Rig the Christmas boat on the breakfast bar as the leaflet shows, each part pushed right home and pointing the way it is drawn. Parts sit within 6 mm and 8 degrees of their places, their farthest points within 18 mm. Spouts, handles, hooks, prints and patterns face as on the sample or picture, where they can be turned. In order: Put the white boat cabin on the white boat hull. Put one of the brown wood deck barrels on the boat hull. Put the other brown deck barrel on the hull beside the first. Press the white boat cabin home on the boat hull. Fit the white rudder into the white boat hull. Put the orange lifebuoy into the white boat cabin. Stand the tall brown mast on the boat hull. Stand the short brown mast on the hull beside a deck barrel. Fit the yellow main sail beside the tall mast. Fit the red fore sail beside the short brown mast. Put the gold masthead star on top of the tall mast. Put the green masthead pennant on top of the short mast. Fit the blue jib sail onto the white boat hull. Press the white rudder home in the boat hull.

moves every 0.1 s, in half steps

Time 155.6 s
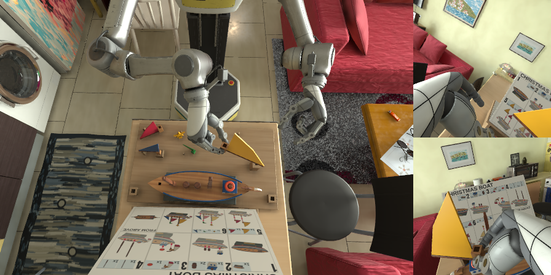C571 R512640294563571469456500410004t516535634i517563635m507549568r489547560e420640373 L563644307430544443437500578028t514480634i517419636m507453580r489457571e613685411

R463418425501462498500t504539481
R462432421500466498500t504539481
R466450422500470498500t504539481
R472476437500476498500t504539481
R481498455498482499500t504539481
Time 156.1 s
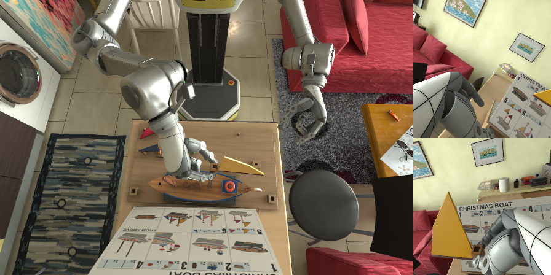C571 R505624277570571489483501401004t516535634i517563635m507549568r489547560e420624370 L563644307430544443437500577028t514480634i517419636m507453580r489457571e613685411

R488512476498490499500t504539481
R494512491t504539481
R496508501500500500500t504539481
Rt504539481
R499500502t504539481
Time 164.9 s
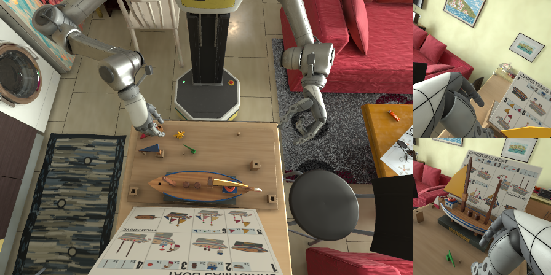C571 R462673323537593498514492401019t515526634i516576636m507547580r489544571e371642406 L563644307430544444437500578028t514480634i517419636m507453580r489457571e613685411

R432546560496482526500
R439546554496484524500
R453542542497488519500
R468536530498490515500
R483528516498494511500
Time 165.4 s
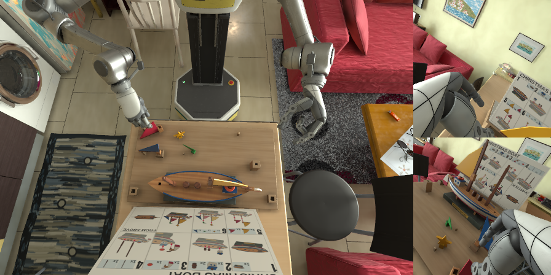C571 R447685335518598497529492405019t515526634i516576636m507547580r489544571e362639419 L563644307430544443437500578028t514480634i517419636m507453580r489457571e613685411

R494518508499496506500
hold
hold
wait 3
R503498503
R505498503
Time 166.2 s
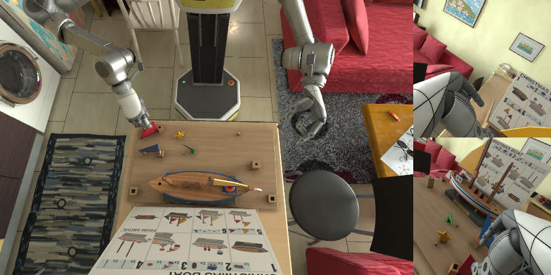C571 R446687336516599497530492405019t515526634i516576636m507547580r489544571e362639419 L563644307430544443437500578028t514480634i517419636m507453580r489457571e613685411

hold
hold
hold
R500506502t500502501i500496500
R502516501t501504501i500495500
R502526501498498500500t501505500i500494500
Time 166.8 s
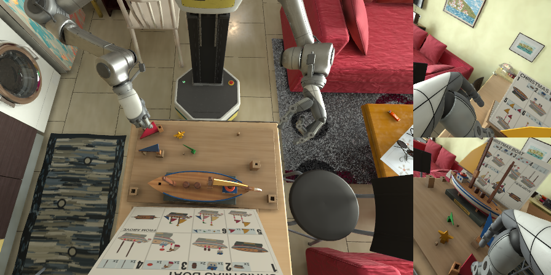C571 R447689336517599497531492405016t515528635i516573636m507547580r489544571e362641419 L563644307430544443437500578028t514480634i517419636m507453580r489457571e613685411

R502532501t501506500i500494500
R502534501t501505500i500494500
R505528503t501505500i501494500
R505520503t501505500i501494500
R502512501t501505500i501494500
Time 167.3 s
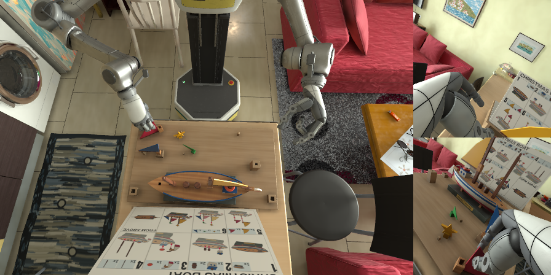C571 R448696335516599497531492405003t516536634i517563636m507547580r489544571e363646420 L563644307430544443437500578028t514480634i517419636m507453580r489457571e613685411

Rt501505500i501494500
Rt501505500i501494500
Rt501505500i500495499
Rt500502500i500498500
Rt502515494i503484493m500500499r500500499
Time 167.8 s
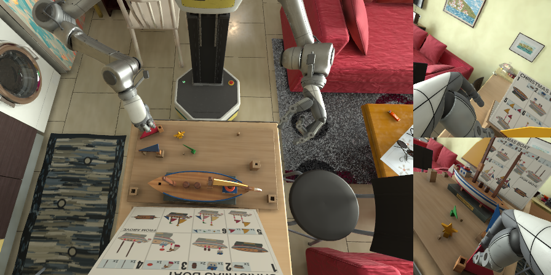C571 R448697335516599496531491405000t517541635i518558636m507547580r489544571e364647420 L563644307430544443437500578028t514480634i517419636m507453580r489457571e613685411

Rt503530486i506469484m500500497r500500497
Rt505539478i508460475m500500496
Rt505538478r500500497
Rt505538478m500500497r500500497
Rt505538479m500500497r500500497
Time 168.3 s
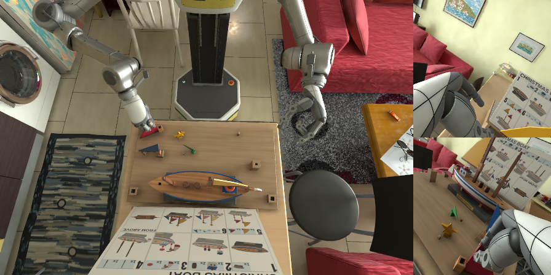C571 R448697335516599496531491405000t517544634i518556635m507547575r489544566e364647420 L563644307430544443437500578028t514480634i517419636m507453580r489457571e613685411

Rt505537479m500500497r500501497
R500492502500498500500t505537479m500500497r500501497
R500482502500496500500t505537479m500500497r500501497
R507464502500488500500t505537479m500500497r500501497
R516450504500480500500t505537479m500501497
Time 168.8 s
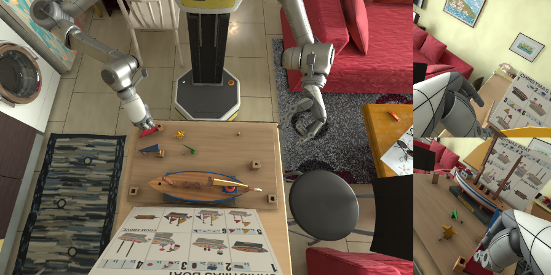C571 R448694335516599497535492407000t517544634i518556635m507547570r489545561e363644419 L563644307430544443437500578028t514480634i517419636m507453580r489457571e613685411

R530442505500470500500t505537479r500501499
R545444506500464500500t505537479m500501498
R558450502500462500500t505537479
R570460499500462500500t505537479e530466445
R575470496500462500500t504537479
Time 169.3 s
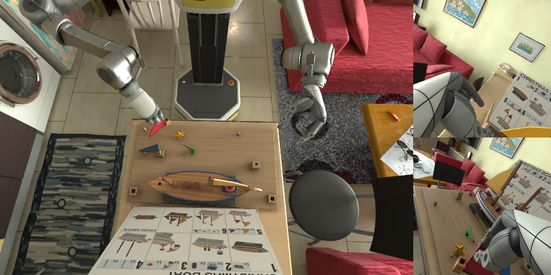C571 R459682336516599502560491420000t517544634i518556635m507548567r489546560e366633409 L563644307430544443437500577028t514480634i517419636m507453580r489457571e613685411

R579476493500462498500t504537479
R578482489500462498500t504537479
R579488487500462500500t504537479
R578492483500462500500t504537479
R577496479500462500500t504537479i509460475
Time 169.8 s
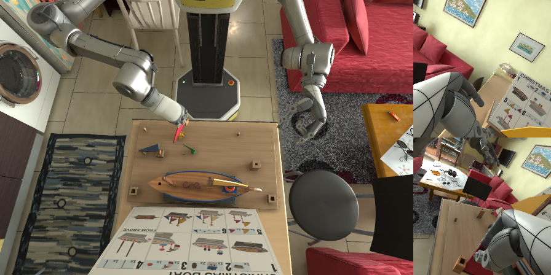C571 R481677332514599508586492449000t517544634i518556635m507548567r489546560e381630393 L563644307430544443437500577028t514480634i517419636m507453580r489457571e613685411

R576500475500462498500t504537479
R576504475500462498500t504537479
R573510472498462500500t504537479
R571516470498462500500t504537479
R568520467498462500500t504537479
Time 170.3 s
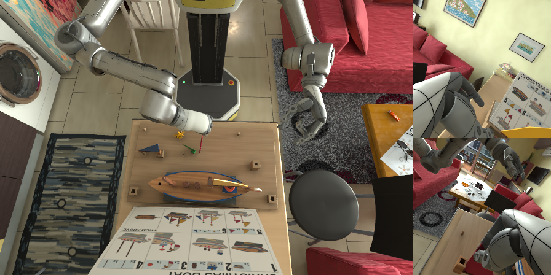C571 R499679326511599512597491479000t518544633i518556636m507548567r489546560e404634377 L563644307430544443437500577028t514480634i517419636m507453580r489457571e613685411

R562528468500462500500t504537479
R554538470498464499500t504537479
R543546475498466499500t504537479
R527546483498470500500t504537479i509459474
R515542492498478500500t504537480
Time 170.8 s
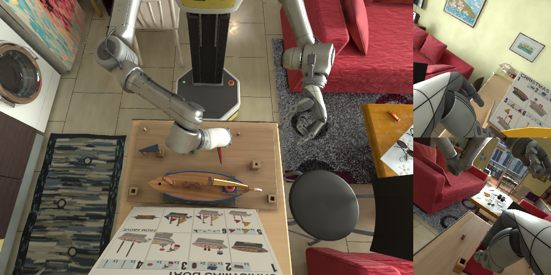C571 R514689318508598516599490512000t518544633i518556636m507548567r489546560e432639370 L563644307430544443437500577028t514480634i517419636m507453580r489457571e613685411

R504530499498488500500t504537480
R499516502498494500500t504537480
R497506503t504537480
Rt504537480
Rt504537480
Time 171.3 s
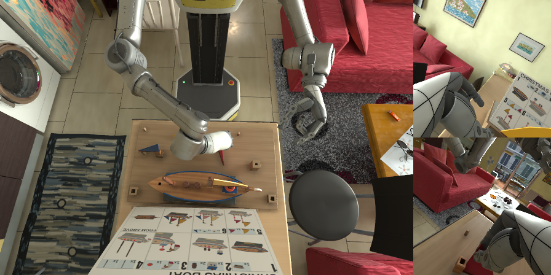C571 R516695317506599516597491521000t518544634i518556636m507548567r489546560e437641370 L563644307430544443437500578028t514480634i517419636m507453580r489457571e613685411

Rt503537480
Rt503537480
Rt503537480
R495496503t503537480
Rt503537480
R495498503t503537480
Rt503537480
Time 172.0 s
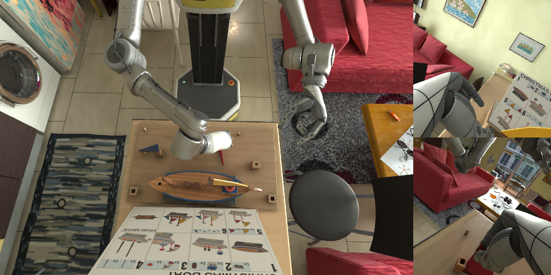C571 R515695317506599516597491521000t518544634i518556636m507548567r489546560e436641370 L563644307430544443437500578028t514480634i517419636m507453580r489457571e613685411

Rt503536480
Rt503536480
Rt501530485i507465480r500501499
R499500504500500498500t500523490i505473486
R497502505501500496500t499517494i504479491
R497504503501500496500t499514495i503483493
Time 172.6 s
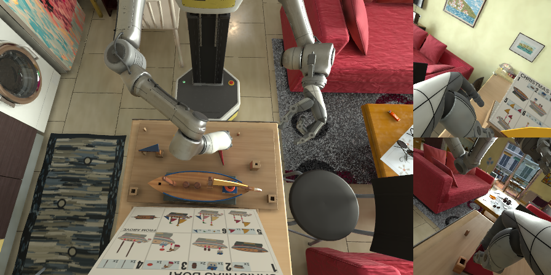C571 R515696317508598516597489521000t517542634i518555635m507548567r489547560e436642370 L563644307430544443437500578028t514480634i517419636m507453580r489457571e613685411

R497506503501500496500t498512496i502486495
R497506505t498510497i502489496
R497504505500500498500t498509497i502490496
R497502503t498508497i502491497
Rt498508497i501492497r500500501
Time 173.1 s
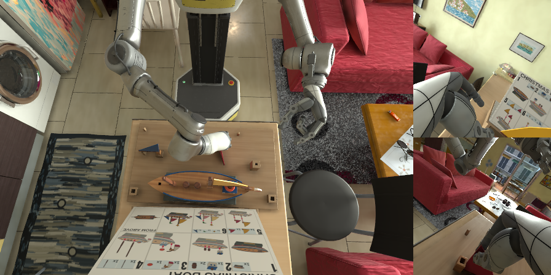C571 R515697317509598516597487521000t517541634i518556636m507548567r489547560e436643371 L563644307430544443437500578028t514480634i517419636m507453580r489457571e613685411

Rt498507498i501492497m500500501r500499501
R499502502t498507498i501493497m500500502r500499502
Rt498507498e508496500
Rt498506498i501493498
R497500503t498506498i501493498m500500501r500500501
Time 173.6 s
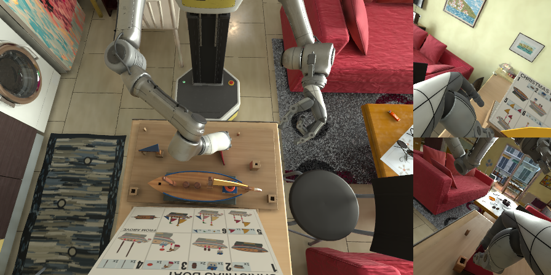C571 R515697317509598516597487521000t517541634i518556636m507548569r489546562e436642370 L563644307430544443437500578028t514480634i517419636m507453580r489457571e613685411

Rt498506498
Rt499503499i501497499
Rt500501500i500501500m500500499r500500499
Rt500499500
Ri500501500
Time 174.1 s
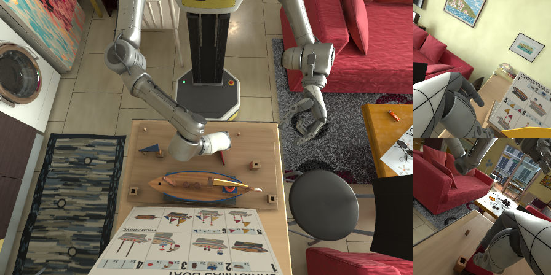C571 R515698317509598516597487521000t517540634i518557636m507548569r489546562e436642370 L563644307430544443437500578028t514480634i517419636m507453580r489457571e613685411

Rt500499500i500501500
Rt500499500
Rt499496500i499505500m500500501r500500501
Rt499495500i499507500m500501504r500498505
Rt500497500m500501505r500499506
Rt500500499m500499507r500499506
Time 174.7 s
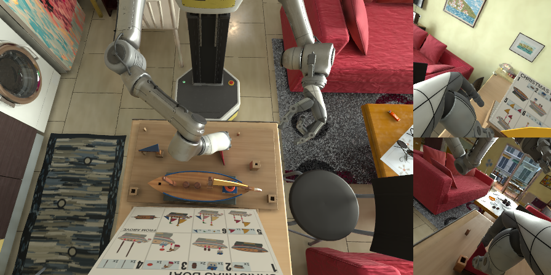C571 R515698317509598516597487521005t516535634i517564636m507549573r489544566e436643370 L563644307430544443437500578028t514480634i517419636m507453580r489457571e613685411

Rt500501500m500499503r500499505
Rt500501500m500500502
Rm500500502
Rr500500501
hold
Rm500500502
hold
Rm500499501
hold
Rt499497500i499503499
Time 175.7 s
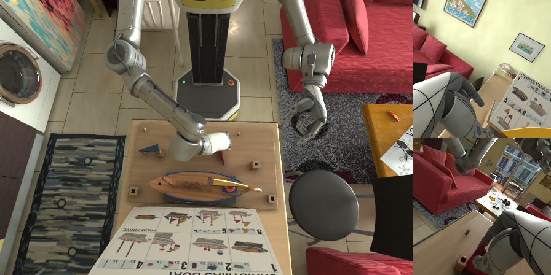C571 R515698317509598516597487521004t516536634i517565636m507547580r489544571e436642370 L563644307430544443437500578028t514480634i517419636m507453580r489457571e613685411

R499494502t499494500i499506499
R497484503t498491500i499509500
R496472501t498490500i499511501
R496464499500506500500t498489500i500511500
R496462499502514500500t499491500i500509500
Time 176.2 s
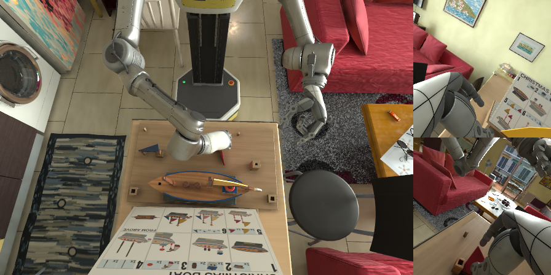C571 R515694316509598516597487520020t514525634i516576636m507547580r489544571e434640370 L563644307430544443437500578028t514480634i517419636m507453580r489457571e613685411

R494466501506524501500
R495474503509530502500i500502500e468486504
R495480505509536502500
R496482509508538500500
R495484512510538498500
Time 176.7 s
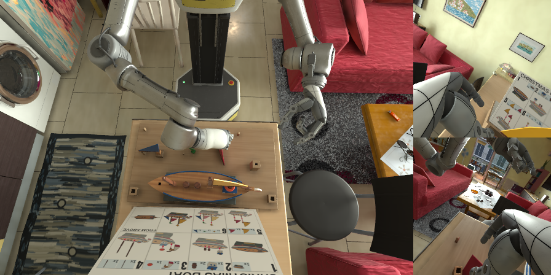C571 R514687317512597520599489494030t513518634i516583635m507547580r489544571e423637371 L563644307430544444437500578028t514480634i517419636m507453580r489457571e613685411

R493482514510536498500
R494484516510536500500
R494488516510538498500
R494490518508538498500
R495490520509538496500e462486511
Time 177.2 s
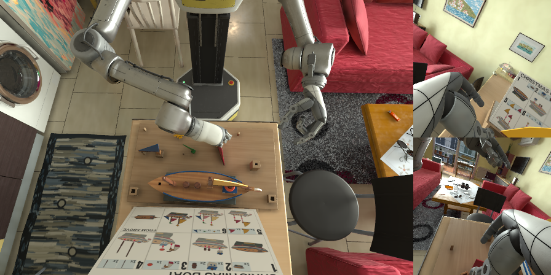C571 R513684320521595522591490460030t513518634i516583635m507547580r489544571e411635375 L563644307430544443437500578028t514480634i517419636m507453580r489457571e613685411

R495490520509538496500e464488513
R493494520509538496500
R493496522509538496500
R495496522507538494500
R495498522506536492500
